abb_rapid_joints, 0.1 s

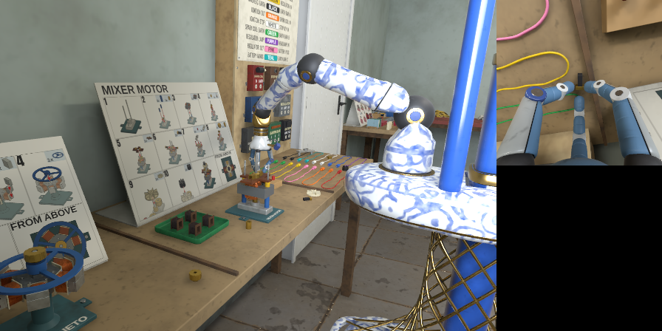R joints -10 63 -37 73 40 56 -78, 623 -107 30, 0 -1 -100, 71 70 0, 19, tips 0 -18 146, 15 9 146, -15 9 147. Torso joints 554. Base. Camera -37 1170 412, 47 -85 -25, -87 -49 3
MoveAbsJ [-10.1,63.4,-37.1,73.4,40.2,55.9,-78.4], vmax, fine, tool0;
g_MoveTo 19.2;
Set_thumb [0.0,-17.8,146.3];
Set_index [15.2,8.7,146.4];
Set_middle [-15.1,8.7,146.7];
Set_torso [553.6];
Set_base [0.0,0.0,0.0];

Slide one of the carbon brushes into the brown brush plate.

MoveAbsJ [-10.1,64.7,-38.1,73.2,42.0,55.8,-79.8], vmax, fine, tool0;
g_MoveTo 19.5;
Set_thumb [0.0,-17.7,146.3];
Set_index [15.9,9.4,146.9];
Set_middle [-15.4,8.8,146.8];
Set_torso [554.9];
Set_base [0.0,0.1,0.0];
